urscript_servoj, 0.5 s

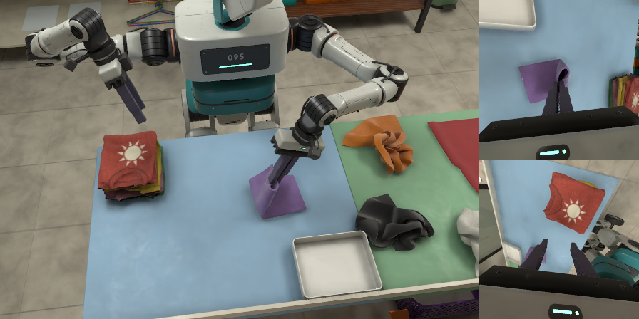R joints 145 79 -96 120 -53 101 -45, 320 -280 241, 25 30 -92, -95 -9 -29, 60. L joints 91 36 -73 97 -81 84 -113, 487 63 97, 9 -40 -91, 6 -91 40, 4. Torso joints 211. Base. Camera 1165 -114 1115, -60 7 -80, 13 99 -1
servoj([2.5296, 1.3761, -1.6690, 2.0984, -0.9228, 1.7617, -0.7874]) # right
rq_move(136) # right
servoj([1.5814, 0.6322, -1.2752, 1.7011, -1.4105, 1.4632, -1.9784]) # left
rq_move(248) # left
set_torso([0.211])
set_base([0.000, 0.000, 0.0000])

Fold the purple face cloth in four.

servoj([2.5297, 1.3752, -1.6693, 2.0988, -0.9236, 1.7620, -0.7867]) # right
servoj([1.4559, 0.7939, -1.2264, 1.7688, -1.3705, 1.3492, -2.1087]) # left
rq_move(255) # left
set_base([0.000, 0.000, -0.0002])
